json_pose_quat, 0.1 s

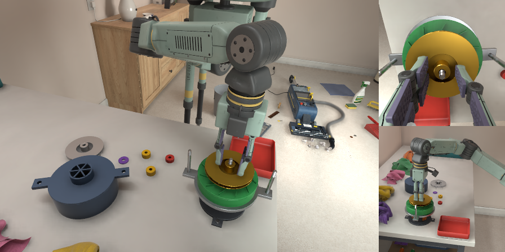R 737 164 141, 0 0 -100, -4 -100 0, 39. Base. Camera 1104 176 489, -77 -23 -59, -32 95 4
{"arm": {"position": [0.737, 0.164, 0.141], "rotation": [0.000, -1.000, 0.019, 0.000], "gripper": 0.039}, "base": [0.000, 0.000, 0.000]}

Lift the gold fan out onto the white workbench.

{"arm": {"rotation": [0.001, -1.000, 0.018, -0.001], "gripper": 0.016}}
